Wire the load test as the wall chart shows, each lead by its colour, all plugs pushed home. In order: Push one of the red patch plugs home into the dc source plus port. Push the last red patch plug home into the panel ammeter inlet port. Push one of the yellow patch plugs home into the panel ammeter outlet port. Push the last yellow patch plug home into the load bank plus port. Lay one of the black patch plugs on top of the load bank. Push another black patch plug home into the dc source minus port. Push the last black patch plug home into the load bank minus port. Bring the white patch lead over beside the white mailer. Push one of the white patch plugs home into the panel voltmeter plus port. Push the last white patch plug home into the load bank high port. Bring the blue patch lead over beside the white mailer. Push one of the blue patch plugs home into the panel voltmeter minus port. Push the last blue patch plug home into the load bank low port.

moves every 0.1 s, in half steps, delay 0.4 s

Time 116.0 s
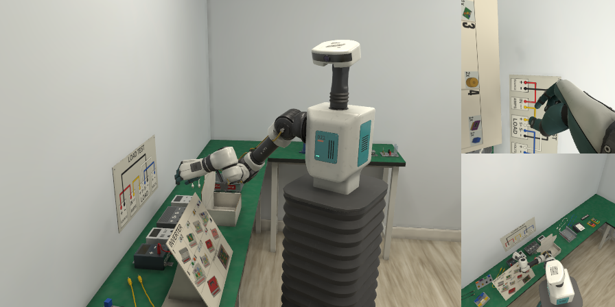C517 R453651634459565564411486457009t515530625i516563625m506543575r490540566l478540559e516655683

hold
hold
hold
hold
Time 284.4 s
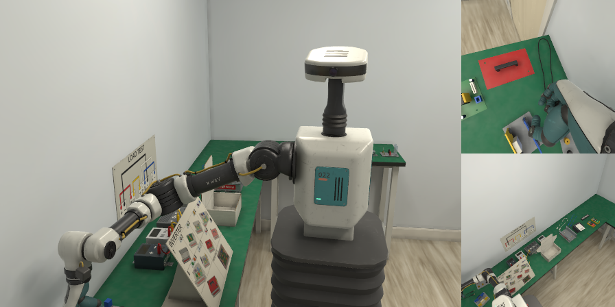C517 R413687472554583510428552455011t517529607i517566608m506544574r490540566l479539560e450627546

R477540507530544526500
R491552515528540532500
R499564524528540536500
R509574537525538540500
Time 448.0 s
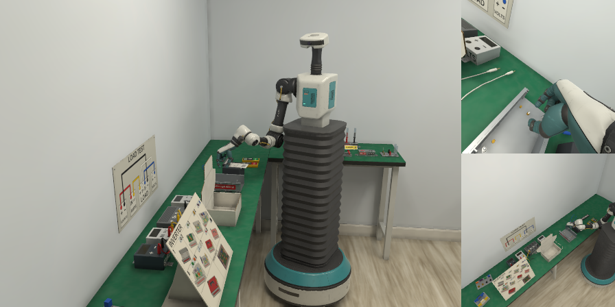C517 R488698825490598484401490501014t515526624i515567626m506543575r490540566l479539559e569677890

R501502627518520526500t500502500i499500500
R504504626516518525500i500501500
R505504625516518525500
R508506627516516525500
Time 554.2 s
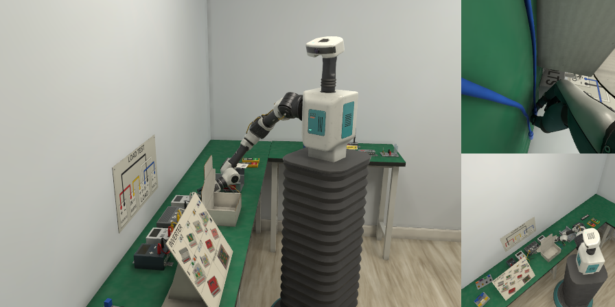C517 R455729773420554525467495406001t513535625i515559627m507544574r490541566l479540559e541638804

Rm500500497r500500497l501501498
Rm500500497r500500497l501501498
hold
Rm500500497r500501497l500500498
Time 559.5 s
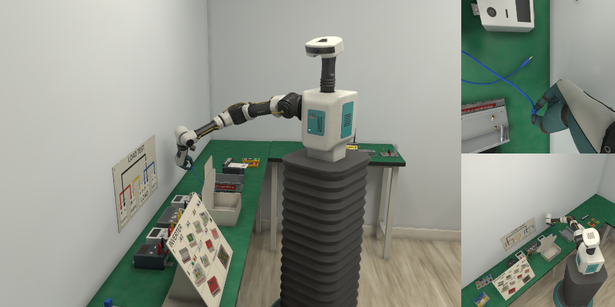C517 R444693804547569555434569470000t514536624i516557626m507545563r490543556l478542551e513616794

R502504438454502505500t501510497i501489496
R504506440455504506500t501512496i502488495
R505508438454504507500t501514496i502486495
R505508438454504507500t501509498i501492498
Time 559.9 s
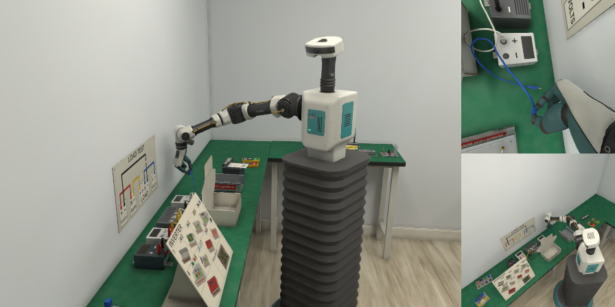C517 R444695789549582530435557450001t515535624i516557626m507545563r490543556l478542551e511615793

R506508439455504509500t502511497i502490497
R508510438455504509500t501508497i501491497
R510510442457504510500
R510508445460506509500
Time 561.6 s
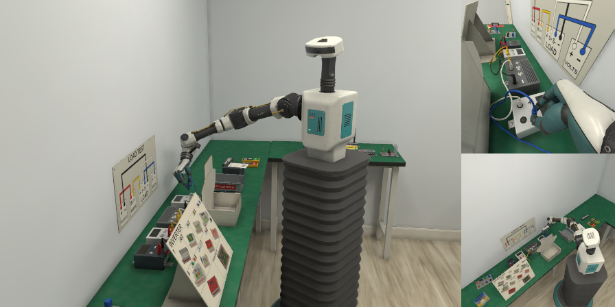C517 R444701758535585462427500432001t514535624i516557626m507545563r490543556l478542551e513622792

hold
R512500491497500498500
R519504485494500498500
R522508481494500498500
R521510483496500499500
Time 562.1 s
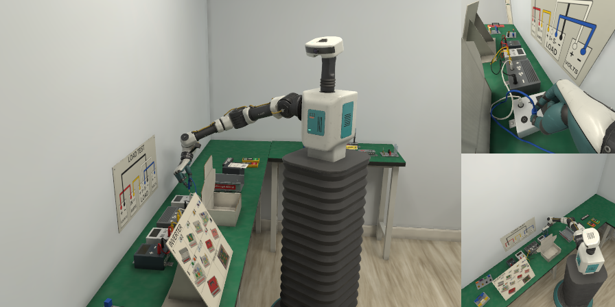C517 R445701758536585462427500432001t514535624i516557626m507545563r490543556l478542551e513621793

R518512483496500499500
R515514487496500499500
R509508492
hold
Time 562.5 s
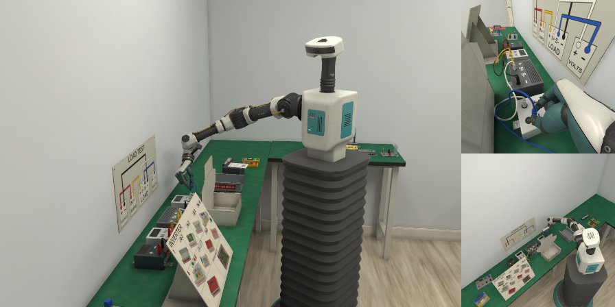C517 R447702756537584459427499432001t514535624i516557626m507545563r490543556l478542551e514622793

hold
hold
hold
hold
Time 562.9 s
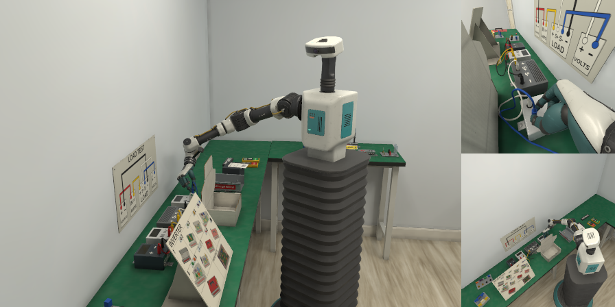C517 R449705753537582457427497432001t514535624i516557626m507545563r490543556l478542551e515625793

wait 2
R503496500498500503500
R503498500495500509500t500510497
R504500498497500510500
R504500498498500506500
R504500498
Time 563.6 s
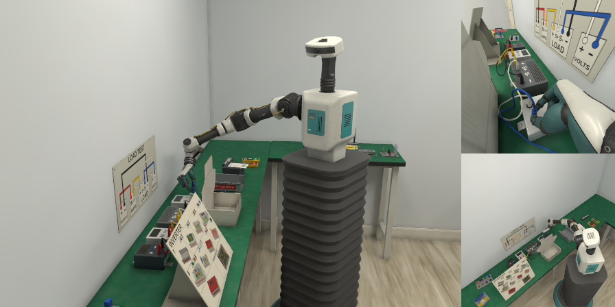C517 R449705753537582457427497432001t514535624i516557626m507545563r490543556l478542551e515625793

R504500498
R502500497
R502500497
R502500497
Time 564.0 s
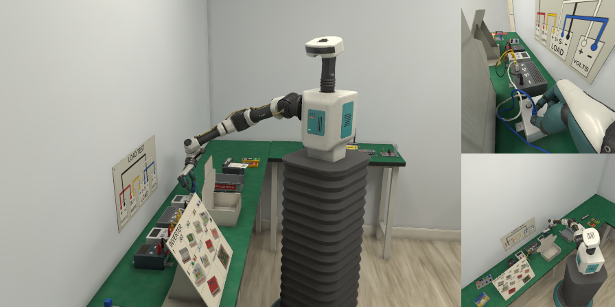C517 R449706753533583455427492432001t513535624i516557626m507545563r490543556l478542551e516625793

R504500498
R504502498
R504502498
R502496497t502510497i502490496
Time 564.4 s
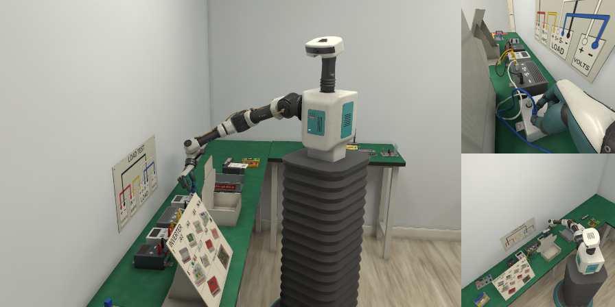C517 R449707753533583455427492432001t513535624i516557626m507545563r490543556l478542551e516626793

Rt502512497i502488496
hold
Rl500500499
hold
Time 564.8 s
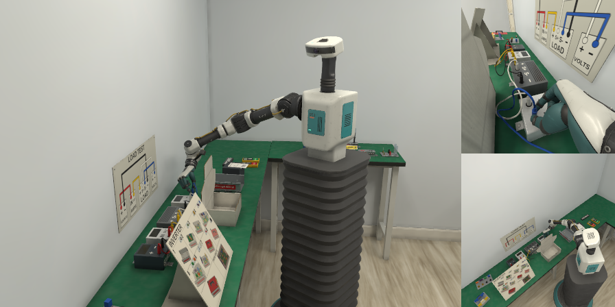C517 R449708753533583455427492432001t513535624i516557626m507545563r490543556l478542551e516627792

hold
hold
R502498497t501509497i501490497
R502500497
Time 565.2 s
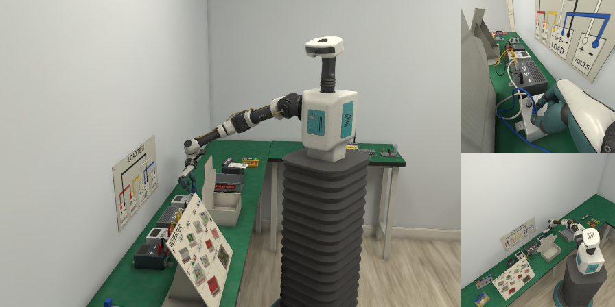C517 R449708753533583455427492432001t514536624i516557626m507545563r490543556l478542551e516627793

R504502498i502490497
R504504498t501511497i502488496
R502504497501500498500t501513496i502486495
R501504498t501514495i502484494
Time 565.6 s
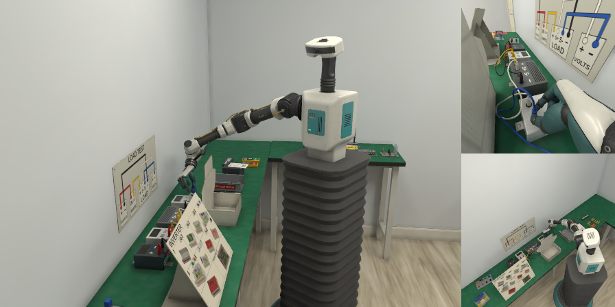C517 R449708753533583455427492432001t514536624i516557626m507545563r490543556l478542550e516627792

R501502498t501516494i503483493
Rt502518493i504481492
Rt502519493i504481492
Ri502481492
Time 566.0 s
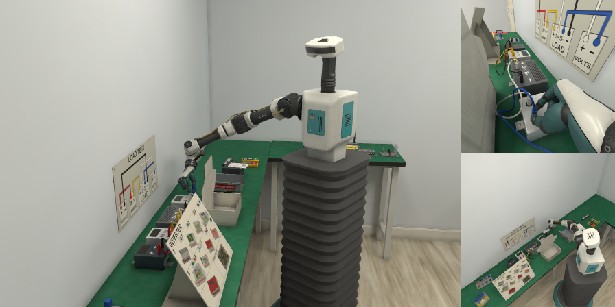C517 R449709753534583455427492432000t514536624i516557626m507545563r490543556l478542550e516629792

hold
hold
Rt505517494i502480492
R502500497
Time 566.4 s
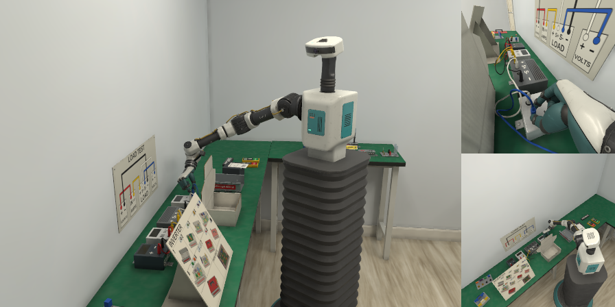C517 R449709754534583455427493432000t514537624i523556626m507545563r490543556l478542550e516629791

R502502497503500500500
R502502497
R504504495
R504504495501500498500
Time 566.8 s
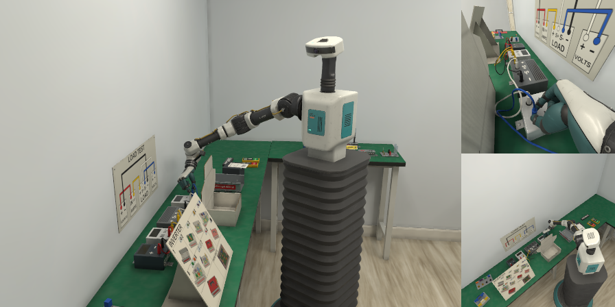C517 R449709753534583455427493432000t513537624i518557626m507545563r490543556l478542550e516629791

hold
Rt504518493
hold
hold
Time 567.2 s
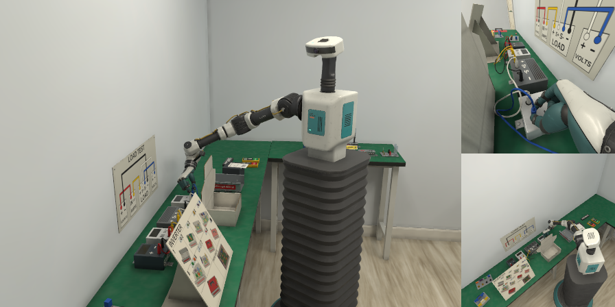C517 R449710753534583456427494432000t515537624i520557626m507545563r490543556l478542550e516630791

R504504495501500498500
R504506495502500497500
R502508497505500496500
R502508497505500496500
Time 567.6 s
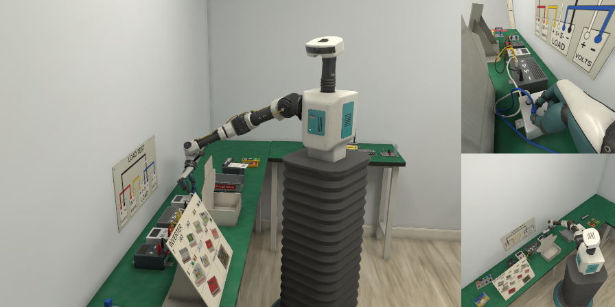C517 R449710753535583456427494431000t515537624i520557626m507545563r490543556l478542550e516630791

hold
R505506496
Rt504518494i500480491
hold
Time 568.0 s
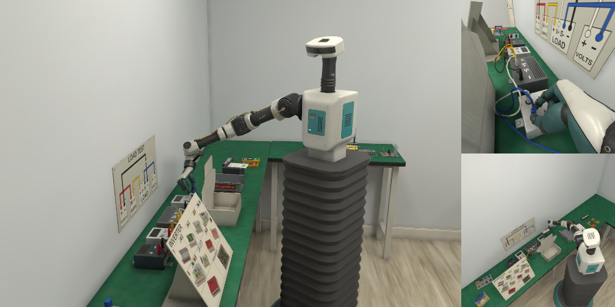C517 R449710754537583458427497431000t516537624i520557626m507545563r490543556l478542550e516631790

hold
R505500496
R504494498t502514495i498484493
Rt501505498i499495498
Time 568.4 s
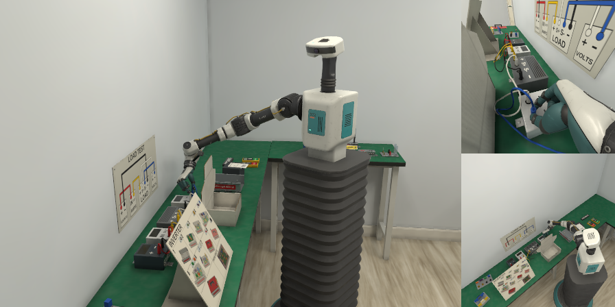C517 R449710753537583458427498431000t516536624i520556626m507545563r490543556l478542550e516631789

R502496497t501499500i501501500
Rt501497500i503503500
Rt500496500i501505500
Rt499494500i498507500m500499505r500498503l501499503
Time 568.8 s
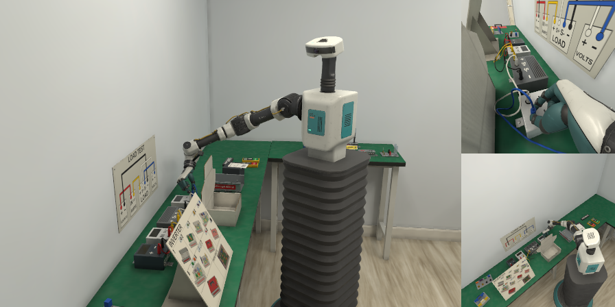C517 R449710754537583458427498431000t516536624i520556626m507545563r490543556l478542550e516630790

Rt499496500i496505500m500498507r500499503
Rt499499500m500498508r500498507l501498506
Ri497500499m500500506r500500504l500499503
Rr500500504
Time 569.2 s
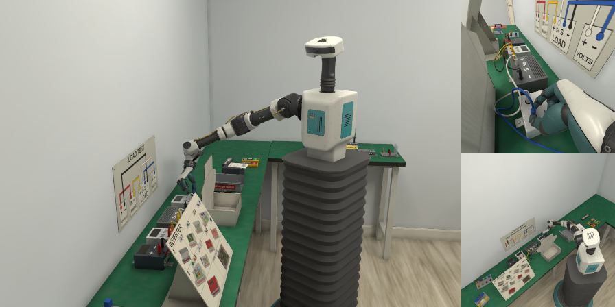C517 R449710753537583459427498431006t516532624i521561626m507545563r490543556l478542551e516630790

Rm499500502r500500502l500500502
Rr500500502
Rr500500502
Rl501500502
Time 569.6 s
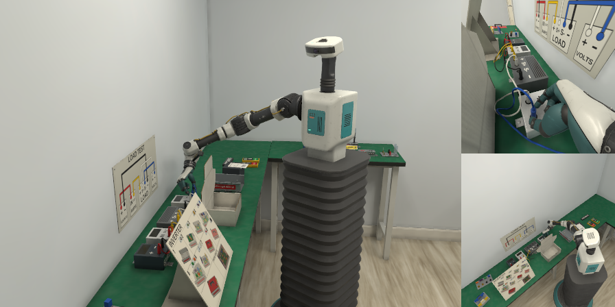C517 R449710753537583459427498431009t515530624i516564625m507543572r490541562l478539556e516630790

R505488496500498500500r500499501
R506474495502492501500
R508466493503486502500
R512466491503482502500
R516474489502480501500
R516480489502480501500
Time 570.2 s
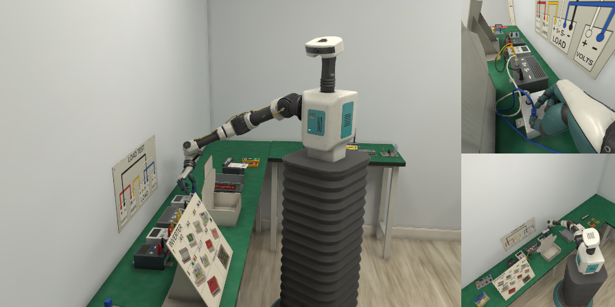C517 R449709753538583459428498430009t515530624i516564625m506543574r490541566l479539559e516630790

R516484492503480502500
R518488493503480502500
R519492492503480502500
R520496493502482501500
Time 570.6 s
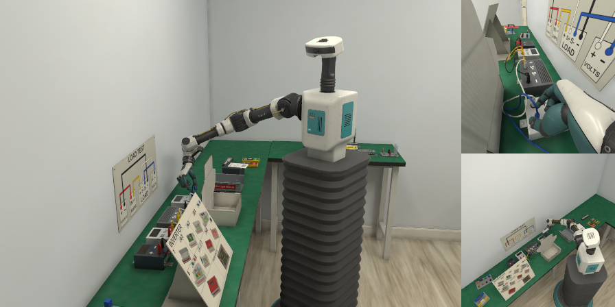C517 R451704752541584465438498422009t515530624i516564625m506543574r490540566l479539559e514626792

R521500496503480502500
R522504497503480502500
R521510496502484501500
R515518497502490501500m500500501
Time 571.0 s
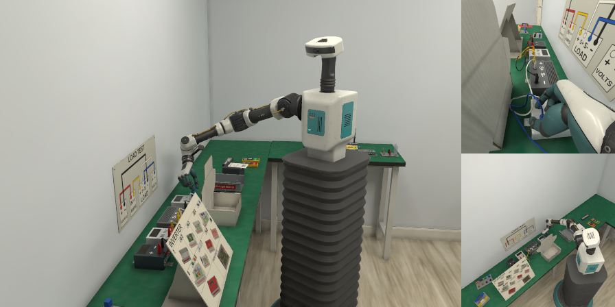C517 R454703751544586473449499414009t515530624i516564625m506543574r490540566l479539559e514625791

R510518497
R506510499
hold
R503500500
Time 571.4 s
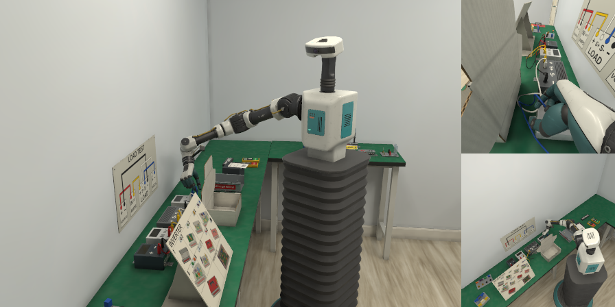C517 R457704751546586479459500409009t515530624i516564625m506543574r490540566l479539559e514628790

Rm501501501
Rm501501502
R501502498
R501508498
R503512500
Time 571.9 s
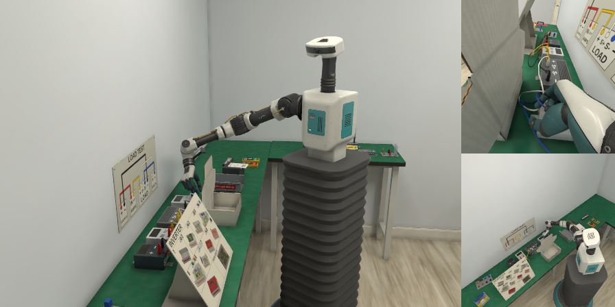C517 R459707751546587481461500408009t515530624i516564625m506543574r490540566l479539559e514630789

R503512500
R500512500
R503516500m499500502r500500501
R504518501
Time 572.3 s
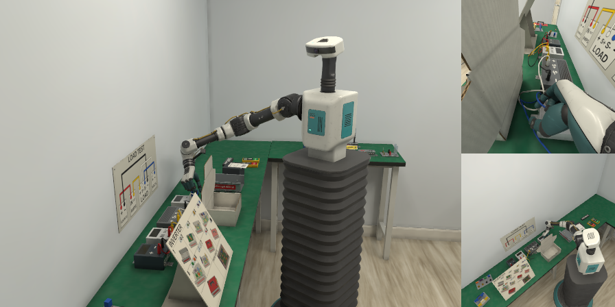C517 R459708751546587481461500408009t515530624i516564625m507544574r490540566l479539559e514631788

R504520501r500500502
R503518500r500500502
R506520499
R507520500r500500503
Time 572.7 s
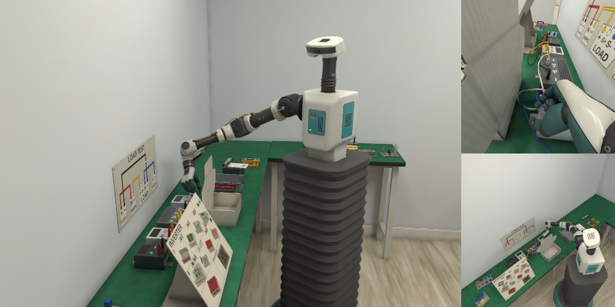C517 R458710751545587481462500408009t515530624i516564625m507543574r490540565l479539559e514633787

R507522500
R507526500i499499500r500500504
R507528500
R507530500
